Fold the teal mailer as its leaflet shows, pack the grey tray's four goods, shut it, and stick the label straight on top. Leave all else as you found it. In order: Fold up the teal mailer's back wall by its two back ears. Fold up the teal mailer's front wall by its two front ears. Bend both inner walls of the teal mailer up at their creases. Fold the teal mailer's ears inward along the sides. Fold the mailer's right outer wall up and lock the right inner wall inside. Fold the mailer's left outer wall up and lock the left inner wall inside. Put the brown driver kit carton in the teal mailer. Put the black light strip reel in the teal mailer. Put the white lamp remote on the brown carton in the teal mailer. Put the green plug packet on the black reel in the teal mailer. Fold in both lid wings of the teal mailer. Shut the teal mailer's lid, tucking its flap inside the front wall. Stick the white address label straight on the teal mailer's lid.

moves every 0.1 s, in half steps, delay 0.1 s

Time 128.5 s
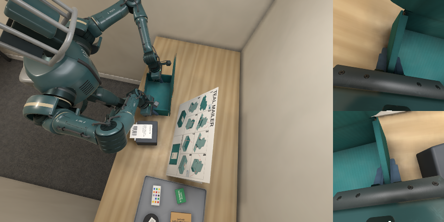C566 R495717339551586496492501400009e460627280 L500720397532595498491501400010e460635462

L503502496495502473500
L503506495496504479500
L499516496499504485500
L499528496498504487500
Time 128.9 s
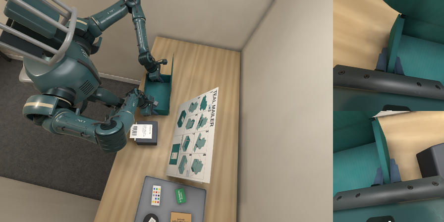C566 R494717339552585496492500400009e460627280 L501719397546589496492500400010e459637464

L497536495
L495536497
hold
hold
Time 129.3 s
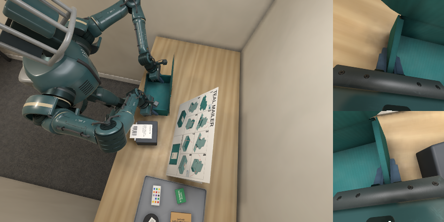C566 R494717339550586496491500400009e461627280 L501720396546589496491500400009e459637464

R506502501500502500517 L490524498500502490517
R506500501 L488514500500500490500
R506498501500500500500 L485504501
R502496500 L489496504500498490500
L493494505
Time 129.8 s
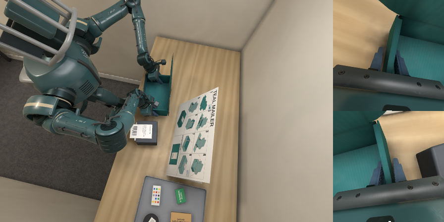C566 R495717339550586496492500400026e460627280 L499719396547588496491500400026e458637464

hold
R500500500
hold
hold
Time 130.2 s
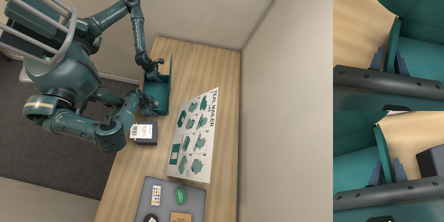C566 R495716339550586496492500400026e460626280 L499718397549587496492500400026e458638465

hold
hold
R498502500
hold
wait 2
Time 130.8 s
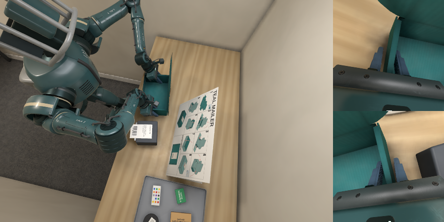C566 R494717339550586496492500400026e460626280 L499718397550587496492500400026e458638465

R483468503 L484470501
R465436503 L465438501
R456420504e469442484 L456422504
R457426502500500502540e466446485 L458424504500500500514
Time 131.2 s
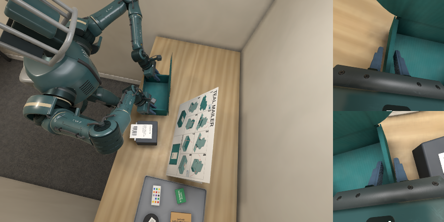C566 R490708339550586496492500400026e458622278 L494710397550587496492500400026e456635467

R466438485501500504540e461456470 L472428509500506502500
R477452463501500506540e458474445 L487432514499518504500
R496474428502500513540e448498412 L514442523497536505500
R512494396503500517536e436522391 L533452529496550507500
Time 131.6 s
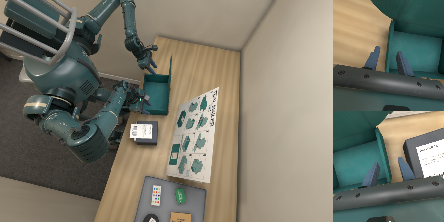C566 R483695331546589497492500400055e447614266 L490693400547588488478499402040e443628477

R521504382505500517500e427544384 L536462525493558507500
R522508378505500517500e427562394 L525468517491560504500
R522508378503498517500e430568411 L514474511487560502500
R524508378501498516500e436566430 L505480507486560499500
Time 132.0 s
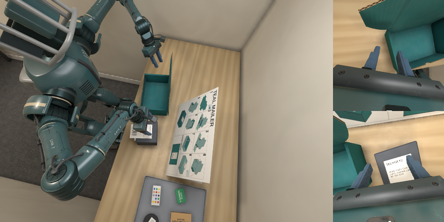C566 R488696306534594500492503400082e431625244 L496686404534587465440491420040e434633485

R524506380501500515500 L500482508484560497500
R526508381502500513500 L498482512483558495500
R528508381500500512500 L497480516481558492500
R528508379500500512500 L500480522480556490500
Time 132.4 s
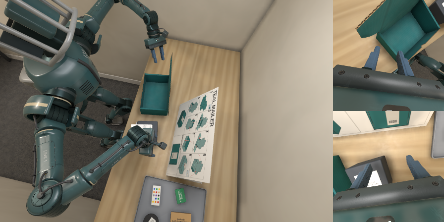C566 R493698283525597502492504400082e422634236 L496682407519581445415486449040e431638488

R528506381500500510500 L506474534480556486500
R528508381500500510500 L513468547481554484500
R530510381498500510500 L524462562480554480500e516502493
R530510381498500508500 L532460567480550480500
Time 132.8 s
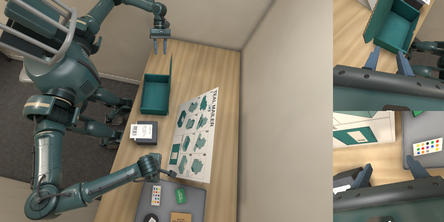C566 R499699257517598503492504400082e418638233 L498676415502571429401491489040e430643489

R530508381499500506500 L522472545487532485500
R528510379497500505500 L507490516
R528510379
R528510379496500501500 L500500500
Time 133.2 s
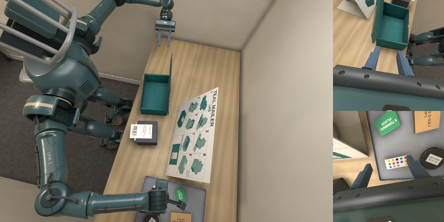C566 R506701229512599502491503400082e425641236 L501671423493565424400499508040e434642487

R523510384494502499500
R519510392493502496500
R513508423
R506504469496500497500
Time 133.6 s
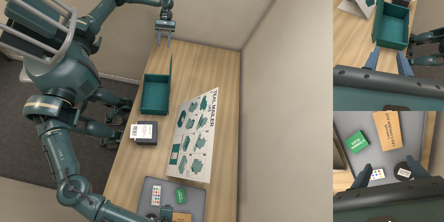C566 R509703208513599500490501400082e433644240 L501671423494565424400499508040e433642487

hold
hold
hold
hold
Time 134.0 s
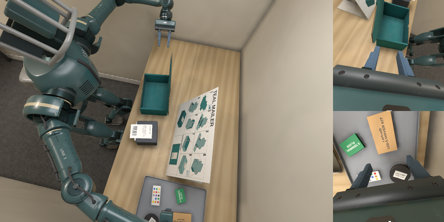C566 R510704206514599499491500400082e435645241 L501671423494565424400499508040e433642487

R502498500
R504498499
hold
hold
hold
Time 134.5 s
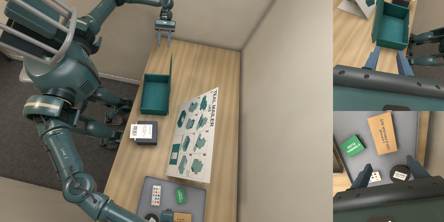C566 R510703206514599499491500400082e436646242 L501671423494565424400499508040e433642487

B502500500
B512499500
B527498500
B537498500
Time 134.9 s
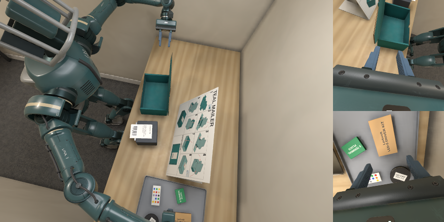C566 R513703206514599498490500400082e438646241 L504671423494565424400500508040e435642487

B537498501
B525499501
hold
hold
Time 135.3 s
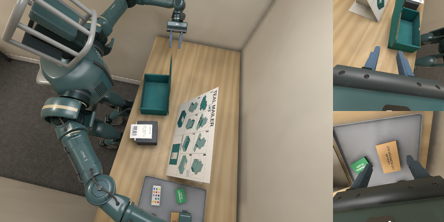C566 R527704205514599499491500400082e452646240 L518671421493565424400499508040e449642485

hold
R500500500
hold
hold
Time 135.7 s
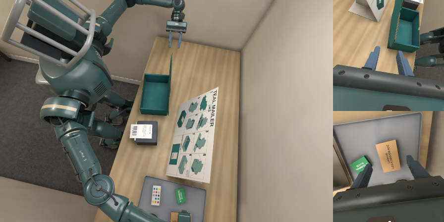C566 R526704205514599499491500400082e452646240 L517671422494565424400499508040e449642486

R498534500
R498568500
R498578500
R500560500
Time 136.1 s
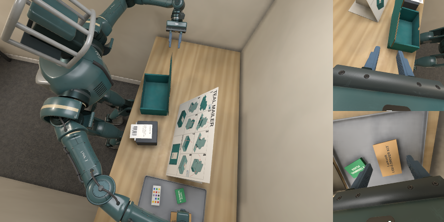C566 R526713205514599499491500400082e452649240 L517671421494565424400499508040e449642486

R502532500
hold
hold
hold
hold
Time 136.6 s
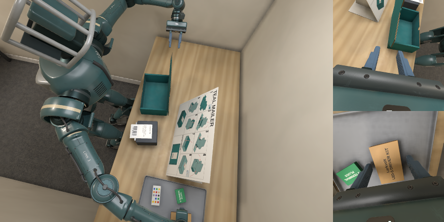C566 R526719205514599499491500400082e453653240 L517671422494565424400499508040e449642486

hold
R498500500
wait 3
R500502500
R500508500
R500512500
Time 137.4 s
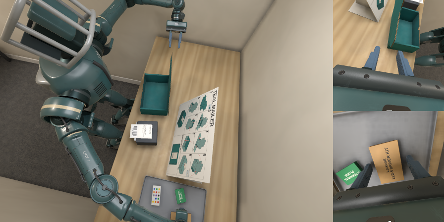C566 R526719205514599499491500400082e453653240 L517671422494565424400499508040e449642485

R500512500
R500510502
R500500500
hold
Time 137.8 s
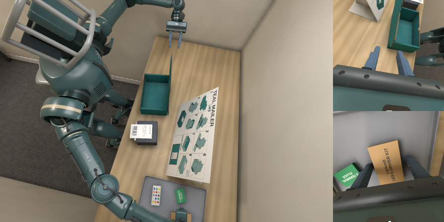C566 R526720205514599499491500400081e453654240 L517671422494565424400499508040e449642485

R500500500
hold
hold
hold
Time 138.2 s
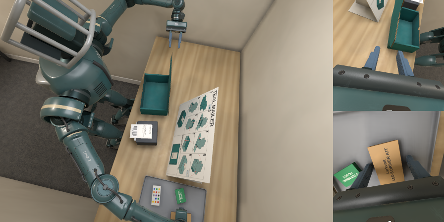C566 R526720205514599499491500400082e453654240 L517671422494565424400499508040e449642486

R500498500
R500498502500498500497
R502498502
R502498500502500500497
R500500500502500500497
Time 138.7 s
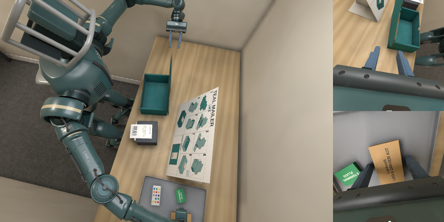C566 R526720205514599499491500400078e453653240 L517671422494565424400499508040e449642485

R500502500500500500500
R500500500498500500497
hold
R500500500500500500497
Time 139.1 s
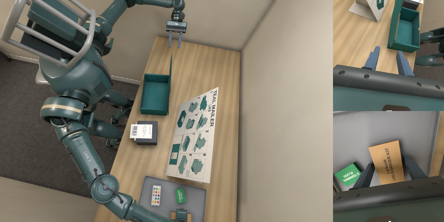C566 R526720205514599499491500400073e453653240 L517671422494565424400499508040e449642486

hold
R500500500500500500497
hold
R500500500500500500497
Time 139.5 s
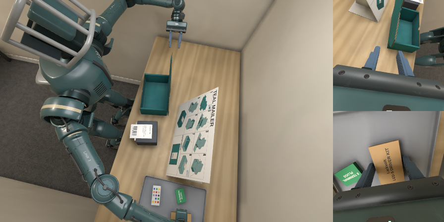C566 R526720205514599499491500400067e453653240 L517671422494565424400499508040e449642485

hold
R500500500500500500497
hold
R500500500500500500497
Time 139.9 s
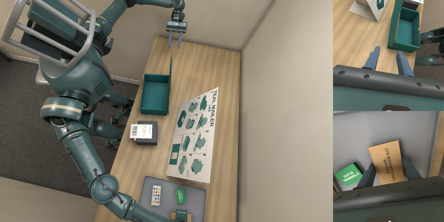C566 R526720205514599499491500400060e453653240 L517671422494565424400499508040e449642485

hold
R500500500500500500497
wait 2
R498460502
R491424506502500502500
R471424523
R449448541502498502500
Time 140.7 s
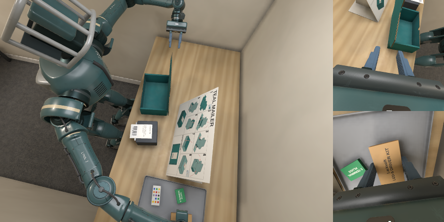C566 R525712205513599499491500400059e451650239 L517671421494565424400499508040e449642485

R437458553504498503500
R431456570505498503500
R428456586504496503500
R432460599504496503500
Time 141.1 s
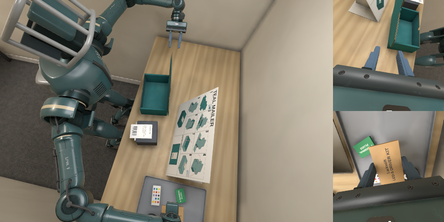C566 R513702216512599501493502400059e432645230 L517671421494565424400499508040e449642485

R440466606
R451472615504498503500
R460478619504498503500e482494498
R470486622504498501500
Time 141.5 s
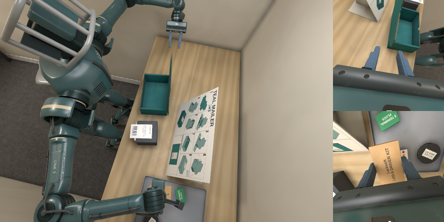C566 R500694238511599502495503400059e420647227 L517671422494565424400499508040e449642485

R476490624504498501500
R481496627
R487498628502498502500
R491500629e563466521
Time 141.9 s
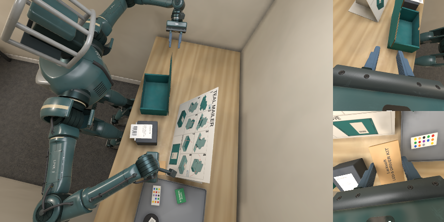C566 R494692264511599504496504400059e422645227 L517671421494565424400499508040e449642485

R493502627
R495504627500500500500
R496506626
R498504626500500498500e590462559
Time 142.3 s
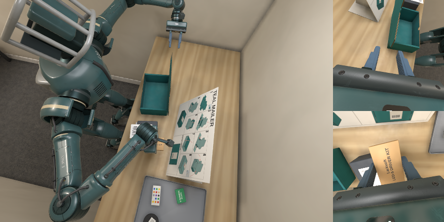C566 R492692291510599503496503400059e437637233 L517671421494565425400499508040e449642485

R499506626e592462571
R501506627e592466583
R501506627500500500500
R499506626
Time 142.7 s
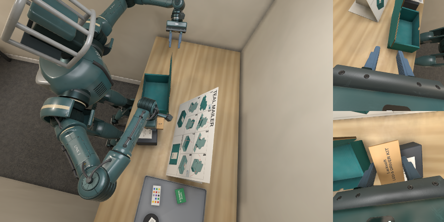C566 R492694318511599502496503400059e457630248 L517671422494565425400499508040e449642485

R499506626500500498500
R502506625500500498500e562484618
R502506625498500498500
R500506624
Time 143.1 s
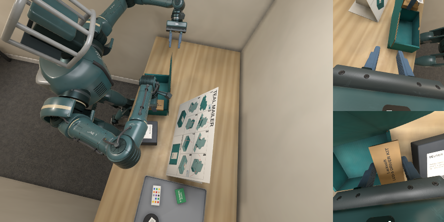C566 R492695345512599501496502400059e473626271 L517671421494565425400499508040e449642485

R500506624500500498500
R501504627500500498500e520504626
R501502610498500498500
R500500563
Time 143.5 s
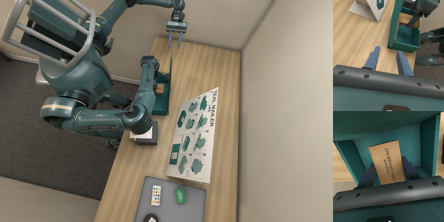C566 R491696372513599500496500400059e480626298 L517671421494565425400499508040e449642485

hold
hold
R502500498
hold
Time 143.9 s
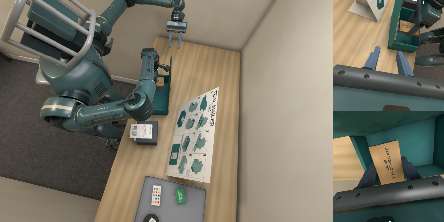C566 R491696379513599499495500400059e480627307 L517671421494565425400499508040e449642485

hold
R502500498
hold
hold
hold
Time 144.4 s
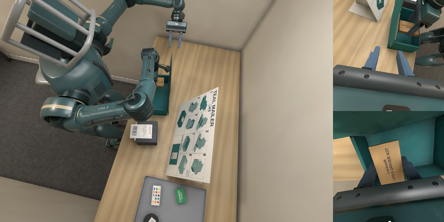C566 R492697379513599499496500400059e480627306 L517671422494565424400499508040e449642485

R502540500
R504578501
R502594502
R500586500e509540516
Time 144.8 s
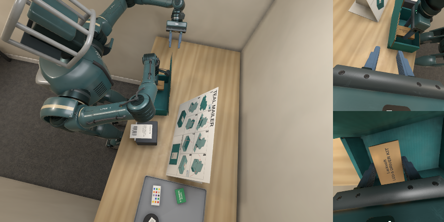C566 R492707380513599499496500400059e482631307 L517671422494565424400499508040e449642486

R498566500e506530513
R500544500500500498510e503518507
R500522500
R500506500
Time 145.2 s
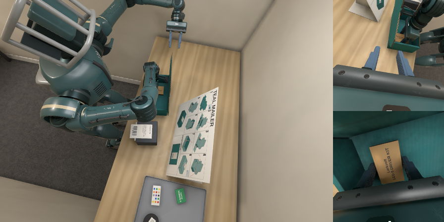C566 R492720380514599499496500400067e483638310 L517671422494565424400499508040e449642486

hold
hold
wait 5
R500452500
R500408498500500500527
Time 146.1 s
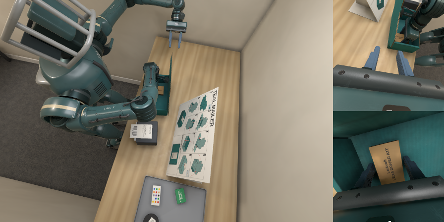C566 R492720380514599499495500400069e483638310 L517671422494565424400499508040e449642485

R500394492
R498408477500498502500e487450465
R498442436e487462432
R498478396500496500500e486480397
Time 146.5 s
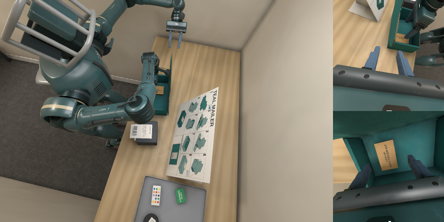C566 R492699376514599500496500400092e481628305 L517671422494565424400499508040e449642485

R499498373500494500500e479492378
R499500373498494502500
R498498375498494502500
R499500373
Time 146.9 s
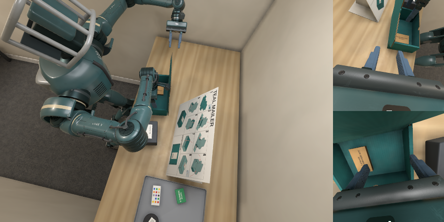C566 R491697350514599500500500400096e476626280 L517671422494565424400499508040e449642485

R499500373498496500500e437510384
R499500373498494502500e428512392
R499498373e417520394
R501500374500496500500e409526404
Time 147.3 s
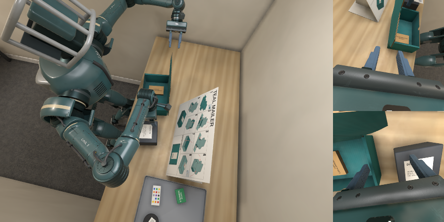C566 R491697323513599500504500400096e463628255 L517671422494565424400499508040e449642486

R501502374500496500500
R501502374498496500500
R502502376498496500500
R502502374498496502500
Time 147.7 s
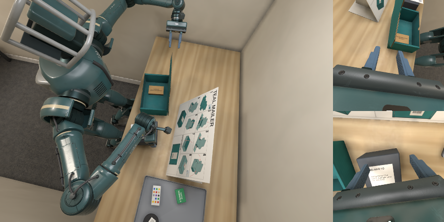C566 R491697296514599501507500400096e443635236 L517671422494565424400499508040e449642486

R501504374498496502500
R501504374498496500500
R502506374
R502508374500498500500
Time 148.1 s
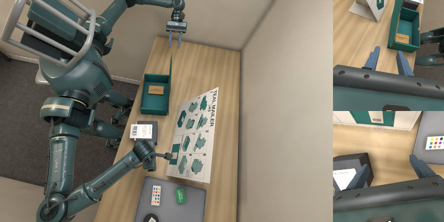C566 R492698269513599501510500401096e423644228 L517671422494565424400499508040e449642486

R501508374500496500500
R501508374
R500510376498498500500
R500510376498498500500
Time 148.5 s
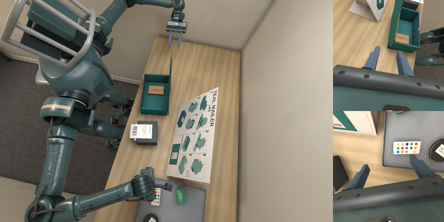C566 R492700242513599502512500401096e412650226 L517671422494565424400499508040e449642486

R501510374
R501512374500498500500
R501512374
R500512386498498500500
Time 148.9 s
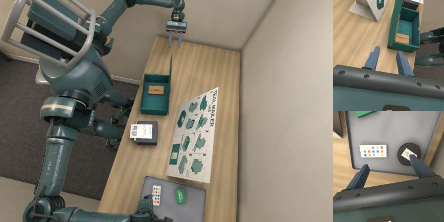C566 R491702215513599503514501401096e410651226 L517671422494565424400499508040e449642486

R502508429
R503502476
hold
hold
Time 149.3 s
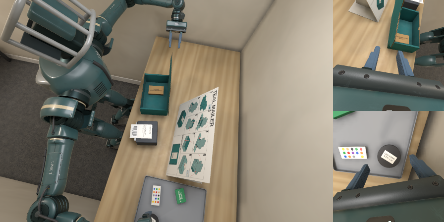C566 R491704202513599502514500401096e413650226 L517671422494565424400499508040e449642486

R502500500
hold
R500514500
R498540500
R496556497
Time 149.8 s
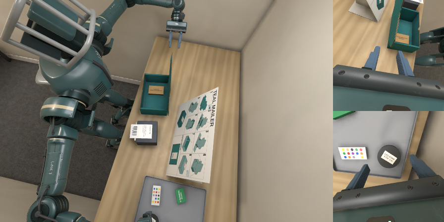C566 R491705202513599502514500401096e413651226 L517671422494565424400499508040e449642486

R496554497
R498546500
R500542500
R500532500
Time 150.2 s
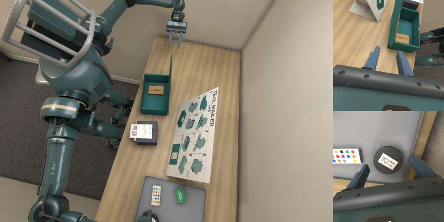C566 R491716202513599502514500401096e413652226 L517671422494565424400499508040e449642485

R500516500
R496512501502500500476
hold
R498510502
